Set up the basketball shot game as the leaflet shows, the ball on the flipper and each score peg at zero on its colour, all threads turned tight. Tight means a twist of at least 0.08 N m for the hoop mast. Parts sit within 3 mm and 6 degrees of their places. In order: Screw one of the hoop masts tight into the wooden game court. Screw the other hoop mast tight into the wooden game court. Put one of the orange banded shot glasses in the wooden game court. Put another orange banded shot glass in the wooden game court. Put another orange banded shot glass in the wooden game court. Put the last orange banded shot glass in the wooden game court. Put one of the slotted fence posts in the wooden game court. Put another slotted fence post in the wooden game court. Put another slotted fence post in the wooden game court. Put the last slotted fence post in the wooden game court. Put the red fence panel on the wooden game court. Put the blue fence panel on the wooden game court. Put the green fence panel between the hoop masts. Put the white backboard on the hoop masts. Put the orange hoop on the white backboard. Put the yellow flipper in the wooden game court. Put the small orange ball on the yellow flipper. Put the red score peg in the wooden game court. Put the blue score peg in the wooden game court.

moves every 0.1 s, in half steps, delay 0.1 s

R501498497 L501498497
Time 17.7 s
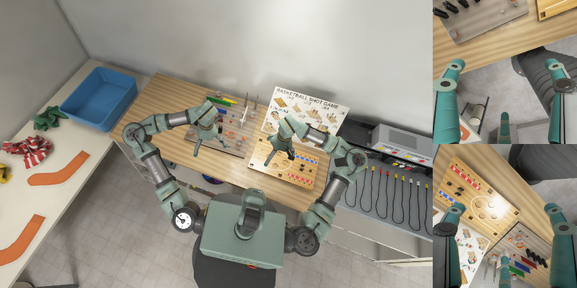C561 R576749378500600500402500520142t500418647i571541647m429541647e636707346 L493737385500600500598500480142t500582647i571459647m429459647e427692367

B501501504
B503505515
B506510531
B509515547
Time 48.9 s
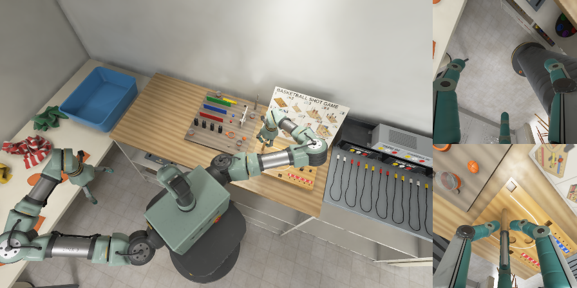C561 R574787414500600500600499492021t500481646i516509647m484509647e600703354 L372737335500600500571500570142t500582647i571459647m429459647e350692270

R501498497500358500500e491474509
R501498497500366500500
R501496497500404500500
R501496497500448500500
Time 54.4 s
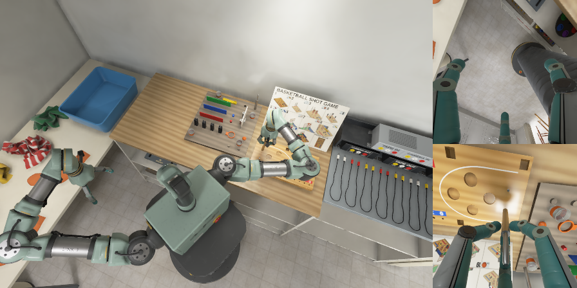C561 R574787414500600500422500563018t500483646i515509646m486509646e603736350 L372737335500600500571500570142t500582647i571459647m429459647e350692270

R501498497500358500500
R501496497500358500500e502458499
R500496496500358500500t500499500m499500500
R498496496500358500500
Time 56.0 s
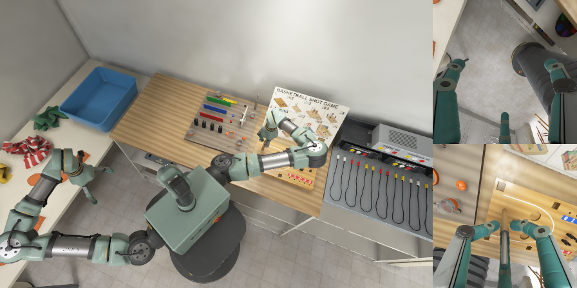C561 R574787414500600500588500452022t500481646i516510646m484509646e601705353 L372737335500600500571500570142t500582647i571459647m429459647e350692270

R499498498500356500500e492474511
R499498498500358500500
R498496496500358500500e493478508
R500496496500366500500
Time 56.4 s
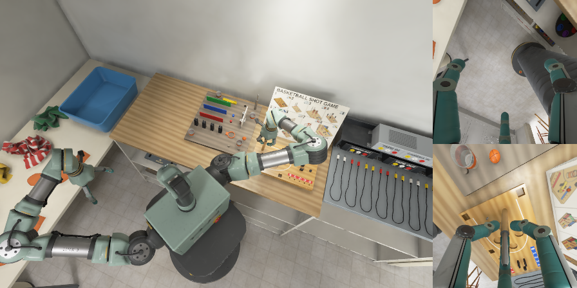C561 R574787414500600500594500533022t500481646i516510646m484509646e599700355 L372737335500600500571500570142t500582647i571459647m429459647e350692270

R501496497500404500500
R501498497500448500500
hold
R501498497
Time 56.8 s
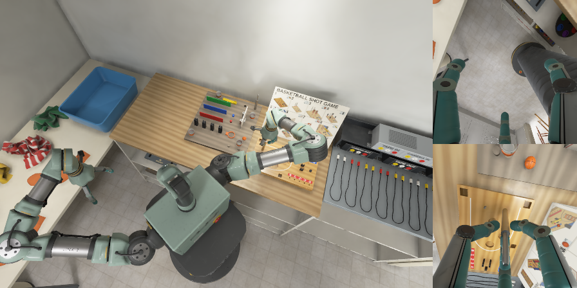C561 R574787414500600500565500576022t500481646i516510646m484509646e598697356 L372737335500600500571500570142t500582647i571459647m429459647e350692270

hold
Rt500503500i498498500m503498500
Rt500504500i497498500m504498500
hold
Rt500504500i497498500m504498500
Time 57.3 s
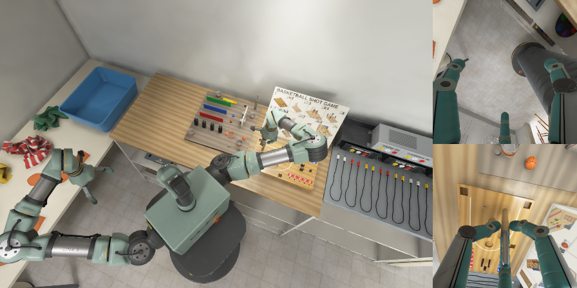C561 R574787414500600500564500576015t500484646i514508646m487508646e598697356 L372737335500600500571500570142t500582647i571459647m429459647e350692270

Rt500504500i497498500m504498500
Rt500502500i501500500m504497500
Rt500504498i494496497m506496497
Rt500509495i487492492m513492492
R501498497500508500500i486492492
R499498498500546500500t500509495m512493492
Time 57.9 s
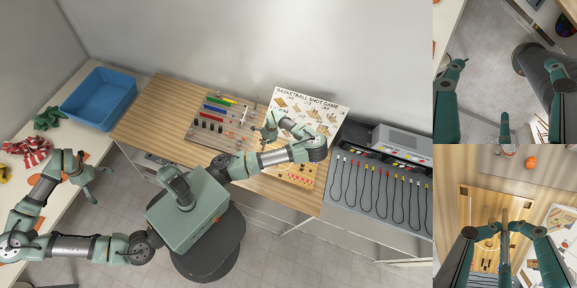C561 R574787414500600500565500576011t500487646i513507646m489506646e598697356 L372737335500600500571500570142t500582647i571459647m429459647e350692270

R499496498501592502500e506518495
R499496498501626502500
R501496497501638502500t500509495m512493492e509528491
R501496497500642500500t500511495i485492492m514492491e510532493
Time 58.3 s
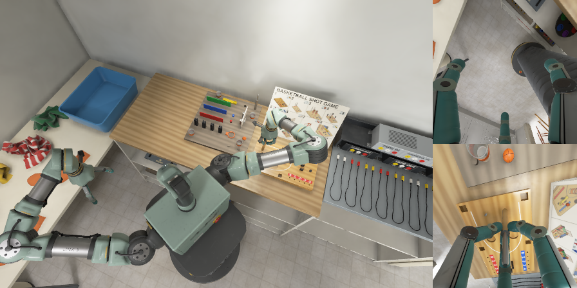C561 R574787414500600500597500525011t500486646i513507646m489506646e599700355 L372737335500600500571500570142t500582647i571459647m429459647e350692270

R501496497500642500500t500513493i483491490m516491489
R499496498500644500500m517491489
R501496497500642500500e508534494
R501496497500642500500
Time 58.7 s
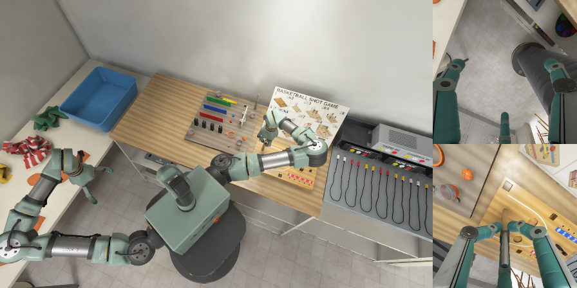C561 R574787414500600500589500455010t500487646i512507646m489506646e600704354 L372737335500600500571500570142t500582647i571459647m429459647e350692270

R501496497500642500500
R501496497500644500500e506534495
R501496497500644500500
R503496496500642500500e506544495
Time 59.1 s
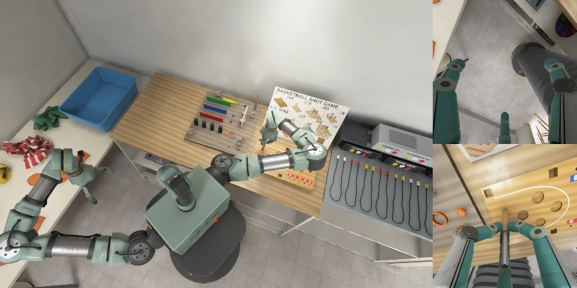C561 R574787414499600500526500404010t500487646i512507646m489506646e602709352 L372737335500600500571500570142t500582647i571459647m429459647e350692270

R503494496500642500500
R503494496500642500500e506548495
R503494496500644500500
R503494496500644500500
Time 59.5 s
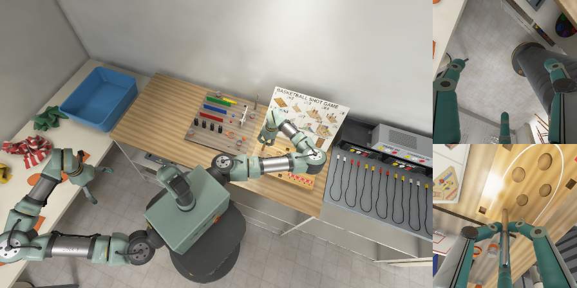C561 R574787415500600501447500415010t500487646i512507646m489506646e603717351 L372737335500600500571500570142t500582647i571459647m429459647e350692270

R502494495500642500500e502544499
R502494495500642500500
R502494495500642500500e500552500 Le499504503
R502494495500644500500
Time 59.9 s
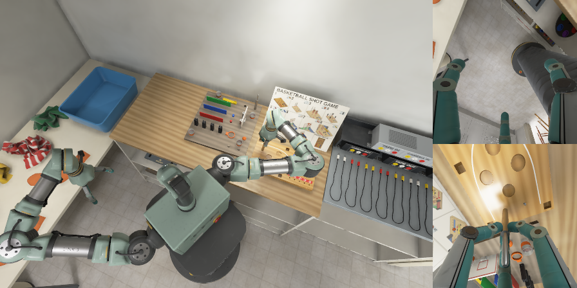C561 R574787415500600501400500493010t500487646i512507646m489506646e603727350 L372737335500600500571500570142t500582647i571459647m429459647e350693270

R500494496500642500500
R500494496500642500500e496552506
R500494496500642500500
R500494496501644502500
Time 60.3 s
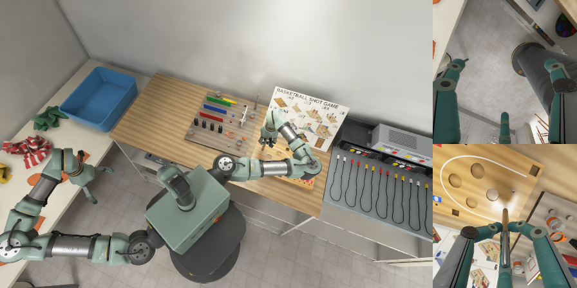C561 R574787415500600501421500561010t500487646i512507646m489506646e603733350 L372737335500600500571500570142t500582647i571459647m429459647e350693270

R500494496501636502500
R500494496500596500500
R500494496500550500500
hold
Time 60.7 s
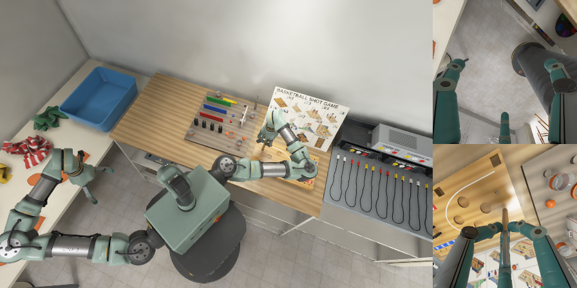C561 R574787414500600501480500598010t500487645i512507646m489506646e602741351 L372737335500600500571500570142t500582647i571459647m429459647e350693270

hold
R498494496500500500500
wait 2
Rt500510496i487493493m514493492
R500494496500492500500t500503499i495497498m505497498
R500494496500454500500t500499500i501500500m499500500e503486501
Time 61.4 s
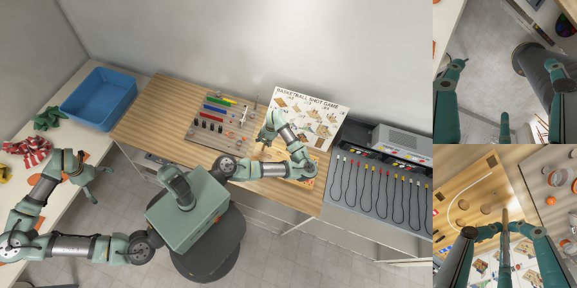C561 R574787414500600500483500599010t500487646i512507646m489506646e602742351 L372737335500600500571500570142t500582647i571459647m429459647e349693270

R501494497500410500500t500498500i502501500m498501500
R501496497500376500500t500497499i503501499m498502499
R501496497500364500500e505454497
R499498498500362500500
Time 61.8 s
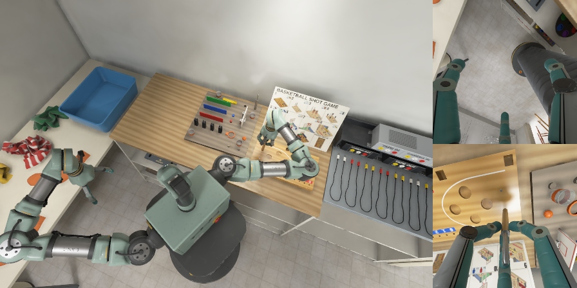C561 R574787414500600500437500578016t500484646i515509646m486508646e603735350 L372737335500600500571500570142t500582647i571459647m429459647e350693270

R499498498500362500500i500500501
R499498498500360500500e503452501
R500498496502360499500t500499501i500500501m498501501
R500496496503360501500
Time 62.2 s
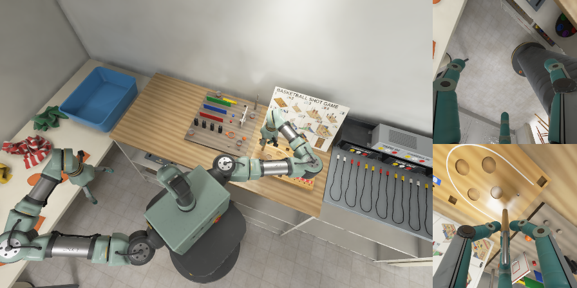C561 R574787414500600500400500508018t500483645i515509646m486508646e603727350 L372737335500600500571500570142t500582647i571459647m429459647e350693270

R500496496500362500500t500499501e500452500
R501496497500362500500t500499500i501500500
R499498498500360500500t500499500m499500500
R501498497500360500500e496458506
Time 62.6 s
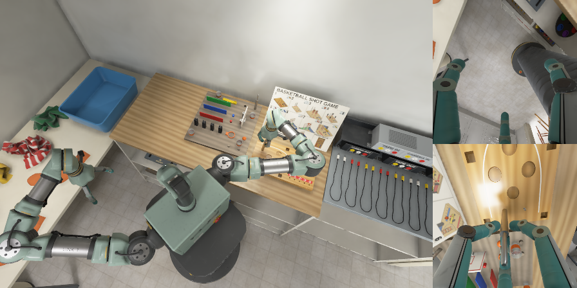C561 R574787414500600500426500433020t500482646i516509647m484509647e603718351 L372737335500600500571500570142t500582647i571459647m429459647e349693270

R501498497500360500500
R501496497502362499500
R501496497500360500500e493458508
R498496496500360500500
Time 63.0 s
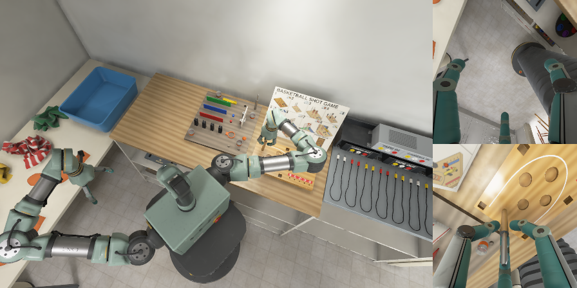C561 R574787414500600500488500401021t500481646i516509647m484509647e602713352 L372737335500600500571500570142t500582647i571459647m429459647e349692270

R499498498500360500500e495470507
R499498498501360502500
R501498497501360502500
R503498496500362500500e491466509
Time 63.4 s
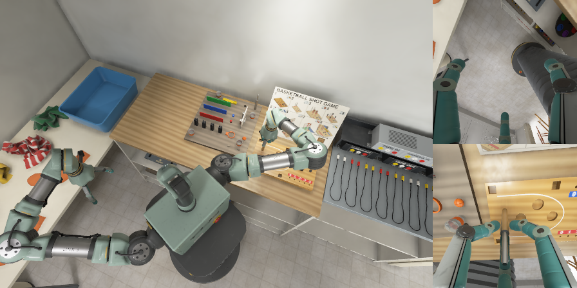C561 R574787414500600500564500423021t500481646i516509647m484509647e601707353 L372737335500600500571500570142t500582647i571459647m429459647e350693270

R500496496500362500500
R498496496500362500500e493474508
R501496497500368500500
R501498497502404499500
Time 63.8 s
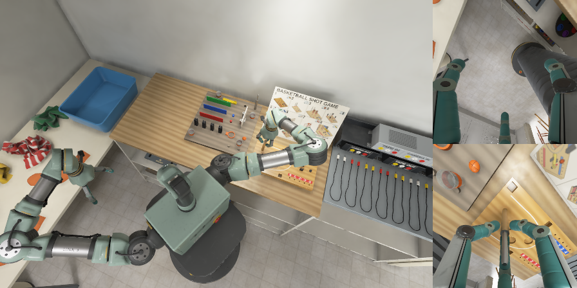C561 R574787414500600500600500493021t500481646i516509647m484509647e599701355 L372737335500600500571500570142t500582647i571459647m429459647e350693270

R501498497
hold
hold
hold
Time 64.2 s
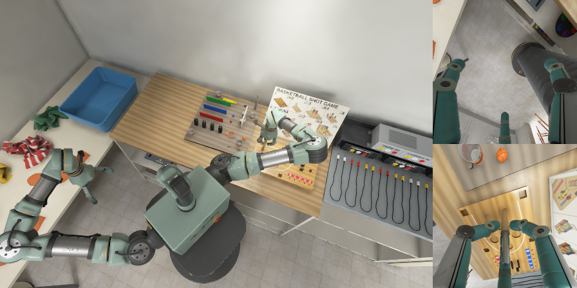C561 R574787414500600500594499535021t500481646i516509647m484509647e599699355 L372737335500600500571500570142t500582647i571459647m429459647e350693270

Rt500504500i496498500m505498500
hold
Rt500504500i495498500m505497500
Rt500504501i495497500m505497500
Rt500499500i499499499m501499499
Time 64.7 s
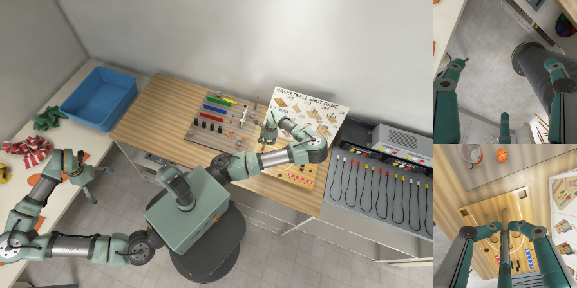C561 R574787414500600500594499535014t500485646i514508647m488508647e599699355 L372737335500600500571500570142t500582647i571459647m429459647e350693270

Rt500511495i485491491m515491491
Rt500522486i472484478m528484478
Rt500529479i464480467m535480467
Rt500528480i465480468m534480468
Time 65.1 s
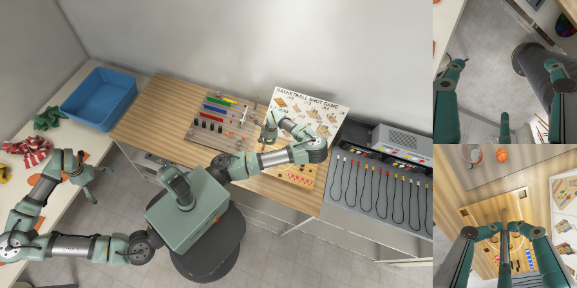C561 R574787414500600500594500535009t500487645i511507646m490506646e599699355 L372737335500600500571500570142t500582647i571459647m429459647e350693270

Rt500523485i471483476m528483476
R501496497501524502500t500519489i475485481m525485481
R501496497501566502500e504516495
R501496497501608502500
R501496497500630500500e510532493
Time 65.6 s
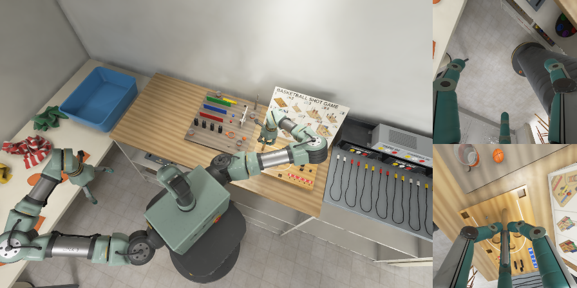C561 R574787414500600500597500523009t500487645i512506646m490506646e599699355 L372737335500600500571500570142t500582647i571459647m429459647e350693270

R501496497498638501500t500521487i473484479m526484479
R501496497498638501500t500524484i470483475m529482475
R501496497500640500500t500526482i467481471m532481471e508532494
R501496497500638500500t500528481i466480469m533480469
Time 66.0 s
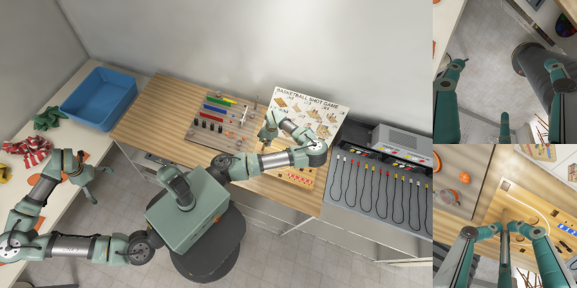C561 R574787414499600500580500440009t500487645i511506646m490506646e601706353 L372737335500600500571500570142t500582647i571459647m429459647e350693270

R501494497500640500500e509542491
R501494497500638500500
R501494497500640500500
R501494497500638500500e506540495
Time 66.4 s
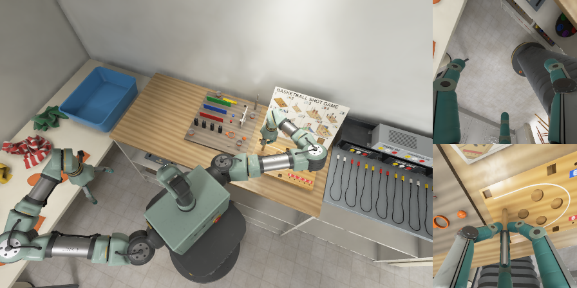C561 R574787414499600500521500402009t500487645i511506646m490506646e602711352 L372737335500600500571500570142t500582647i571459647m429459647e350693270

R503494496500640500500
R503494496500638500500
R503494496500640500500e503540496
R502494495500638500500
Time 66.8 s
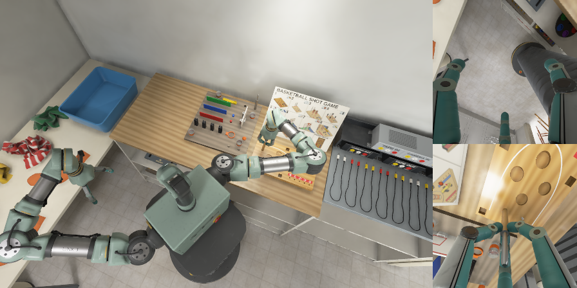C561 R574787415499600500444500417009t500487645i511506646m490506646e603717351 L372737335500600500571500570142t500582647i571459647m429459647e349692270

R502494495500640500500e502548499
R502494495500638500500
R500494496500640500500e501548502
R500494496500638500500 Le500494500
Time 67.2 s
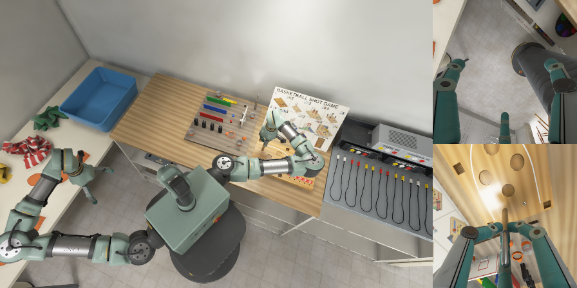C561 R574787415500600501400500494009t500487645i512506646m491507646e603727350 L372737335500600500571500570142t500582647i571459647m429459647e350693270

R500494496500628500500e499548503
R501494493498608501500i464483469m530477470
R500494496500584500500i462486469m527476471
R500492496500564500500t500526482i459489469m524474473
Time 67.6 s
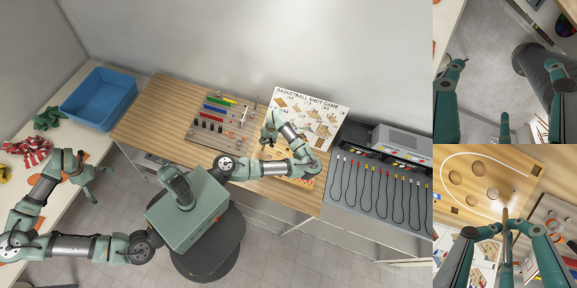C561 R574787415500600501421499561010t500488645i516500646m497510644e603734350 L372737335500600500571500570142t500582647i571459647m429459647e350692270

R500492496500542500500i458491469m521472474
R500492496500522500500
Rt501526482i456494468m519471474
Rt501526482i455494468m518470474
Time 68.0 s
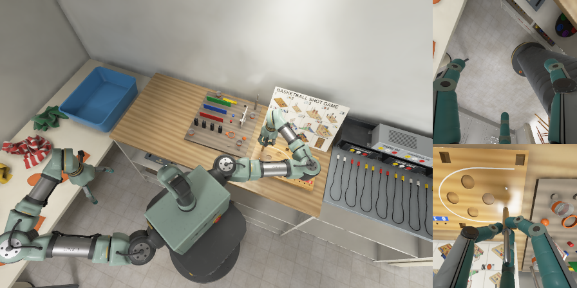C561 R574787414500600500437500577010t500489645i518499646m499511644e603736350 L372737335500600500571500570142t500582647i571459647m429459647e350692270

Rt502526482i455495468m518469474
Rt502526482m517468474
Rt501514492i473492484m513484487
Rt500501500i500499500m501500500
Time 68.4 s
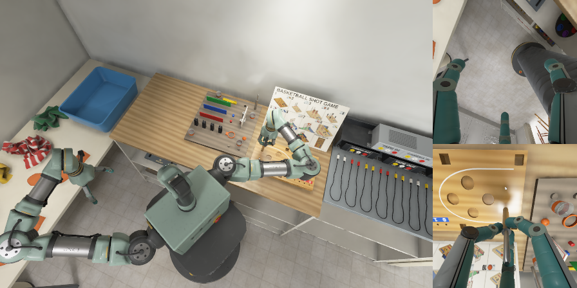C561 R574787414500600500437500578010t500488645i517499646m499510644e603736350 L372737335500600500571500570142t500582647i571459647m429459647e350692270

Rt500499500i501500500m499501500
Rt500497500i501502500m497501500
Rt500497499i501502499m496501499
Rt500493500i502506500m489502501
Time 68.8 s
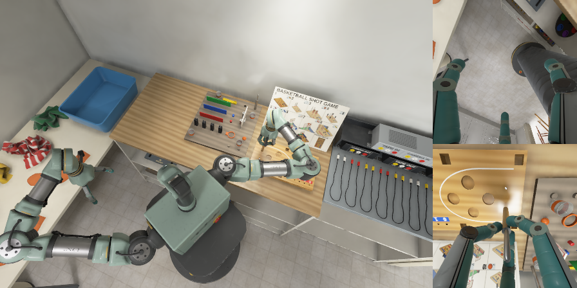C561 R574787414500600500437500578016t500486646i520500647m497513644e603735350 L372737335500600500571500570142t500582647i571459647m429459647e350692270

Rt500493500i501508500m487503501
Rt500495501i499508500m487499502
Rt500498501i498506500
Rm496497501
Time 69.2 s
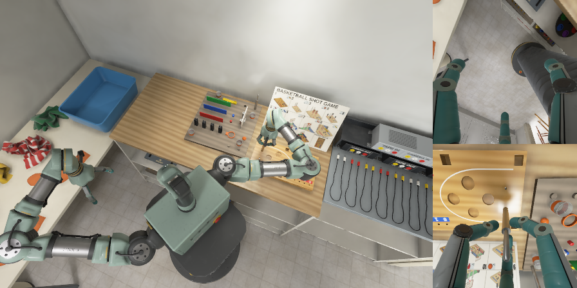C561 R574787414500600500437500578026t500479645i521507646m486514645e603735350 L372737335500600500571500570142t500582647i571459647m429459647e350692270

R497498495
R495498491m499499501
R495498489502480499500
R496496493502444499500e502484495
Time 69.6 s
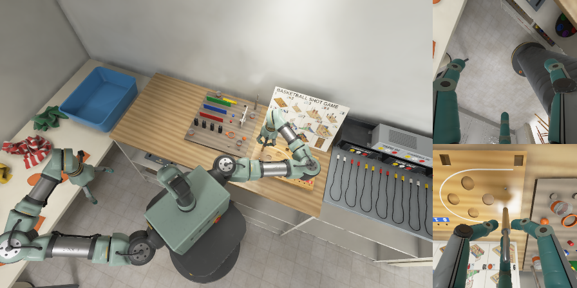C561 R574787414500600500437500578027t500478646i519510646m481511646e603735350 L372737335500600500571500570142t500582647i571459647m429459647e350692270

R497496495500408500500e502472499
R499496498500388500500i500501501
R499498498500382500500
R501498497500380500500
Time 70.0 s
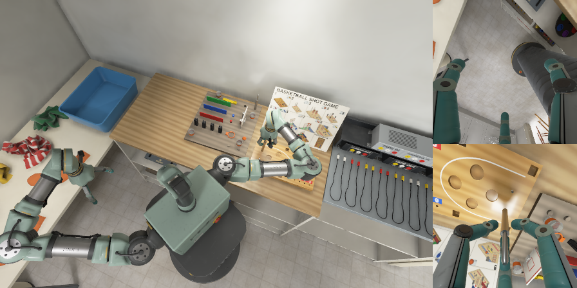C561 R573787413500600501407500537028t500478646i519511647m481511647e603730350 L372737335500600500571500570142t500582647i571459647m429459647e350692270

R501498497500402500500e502468499
R500496496500438500500
hold
hold
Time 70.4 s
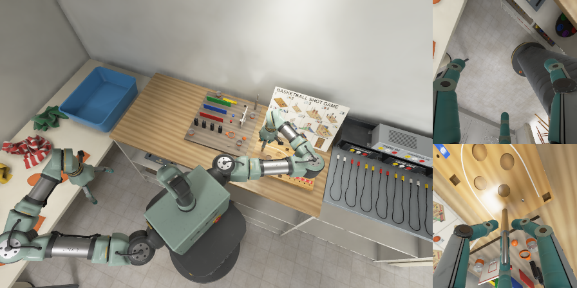C561 R573787413500600500401500488028t500478646i519511647m481511647e603725350 L372737335500600500571500570142t500582647i571459647m429459647e350692270

hold
hold
Rt500504501i495497500m505497500
hold
Rt500505500i495497500m505497500
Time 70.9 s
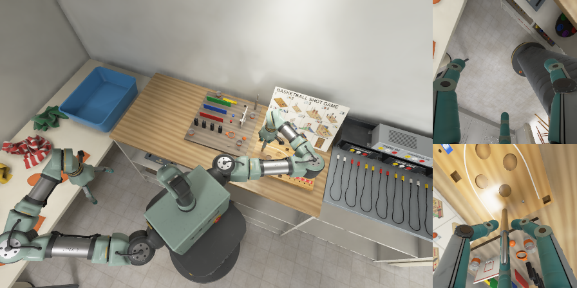C561 R573787413500600500401500485022t500481647i516509647m484509647e603725349 L372737335500600500571500570142t500582647i571459647m429459647e350692270

Rt500506500i494497500m505497500
Rt500506500i495497500m505497500
Rt500506500i494497500m505497500
Rt500502499i498499499m502499499
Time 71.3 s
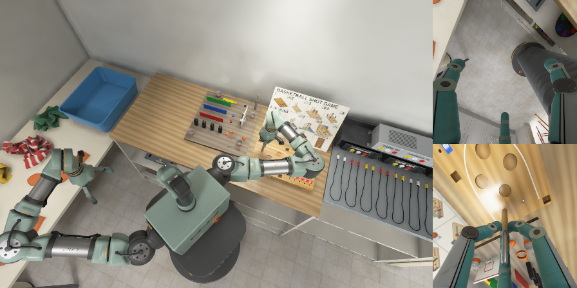C561 R573787413500600500401500485013t500486648i512507648m487508648e603725349 L372737335500600500571500570142t500582647i571459647m429459647e350692270

R501498497t500513493i484491490m516491490
Rt500524485i471483477m529483477
Rt500531478i464479465m537478465
Rt500528481i467480470m534480470
Rt500522487i473484479m528483479
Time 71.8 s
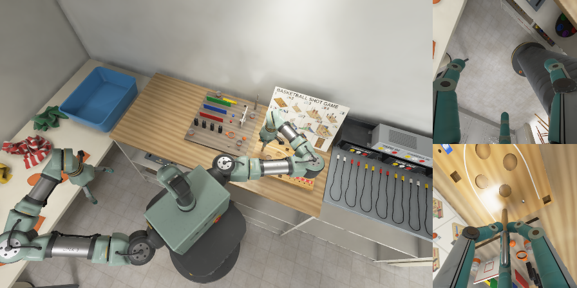C561 R573787413500600500401500485009t500488646i510506646m489507646e603725349 L372737335500600500571500570142t500582647i571459647m429459647e350692270

R499496498502508499500t500521487m527483479
R499496498500524500500
R499496498500538500500
R501496497500546500500
R501496497500546500500
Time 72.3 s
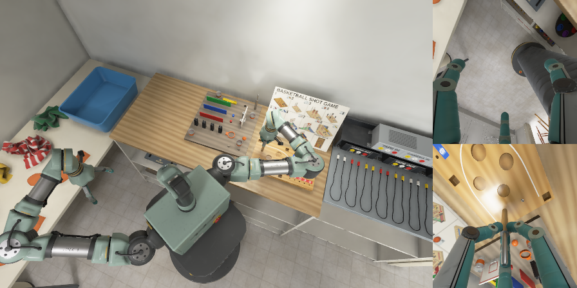C561 R573787413500600500400500496009t500487646i511505646m489508646e603726350 L372737335500600500571500570142t500582647i571459647m429459647e350692270

R501496497500548500500i472487479m525482479
R500496496500540500500t500523486i469487477m526480478
R500496496t500525484i465486473m527478475
Rt500528481i462485468m529475471
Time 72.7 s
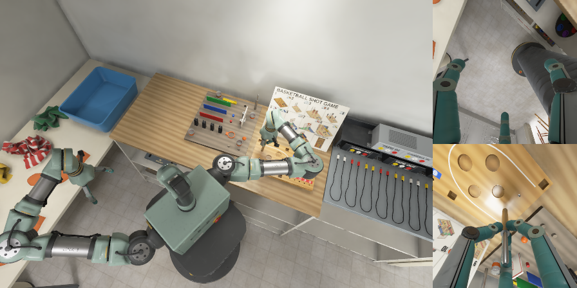C561 R573787414500600500403500522009t500488646i513503647m492509646e603728350 L372737335500600500571500570142t500582647i571459647m429459647e350692270

Rt500529480i460485466m530474469
Ri460486466
Rm529473469
Rt500516491i477491486m517486487
Rt500499500i500499500m501500500
Rt500498500i501501500m499501500
Rt500497500i502501500m498501500
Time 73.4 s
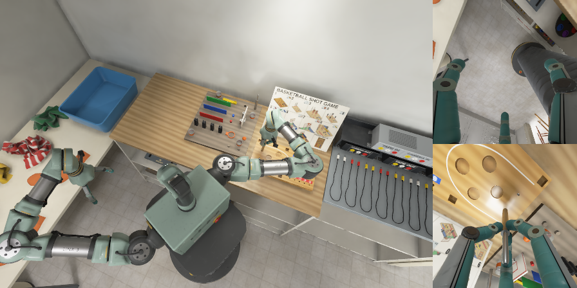C561 R573787414500600500404500526012t500486646i514503647m492510646e603729350 L372737335500600500571500570142t500582647i571459647m429459647e350692270

R500496496t500497499i502502499m497501499
Rt500493500i506505500m493502500
Rt500494500i505506500m491501500
Ri503506500m493500500
